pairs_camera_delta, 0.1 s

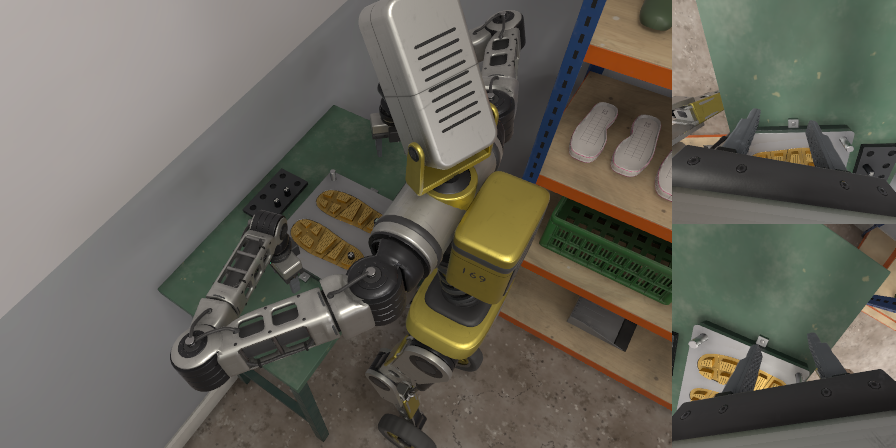R 152 -198 1373, 8 56 83, 99 -11 -2, 60. L -115 123 1183, 8 56 83, -64 -61 48, 60. Base. Camera 1169, -8 -56 -83

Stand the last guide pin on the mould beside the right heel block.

done
